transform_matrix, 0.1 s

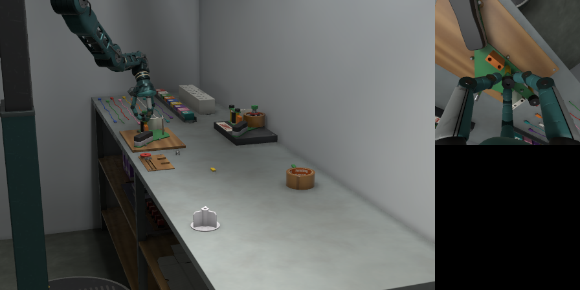R 396 350 897, 0 1 -100, -19 98 1, 26, tips 0 -21 152, 18 11 153, -18 11 153. Base. Camera -117 -2298 1526, 29 92 -27, 95 -30 0
matrix: -0.981 -0.194 -0.002 0.396 -0.194 0.981 0.005 0.350 0.001 0.005 -1.000 0.897; gripper: 0.026; thumb: 0.000 -0.021 0.152; index: 0.018 0.011 0.153; middle: -0.018 0.011 0.153
base: 0.000 0.000 0.000

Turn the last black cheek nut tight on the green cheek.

matrix: -0.791 -0.611 -0.004 0.395 -0.611 0.791 0.004 0.349 0.001 0.005 -1.000 0.898; gripper: 0.027; thumb: 0.000 -0.022 0.152; index: 0.018 0.010 0.152; middle: -0.019 0.011 0.153
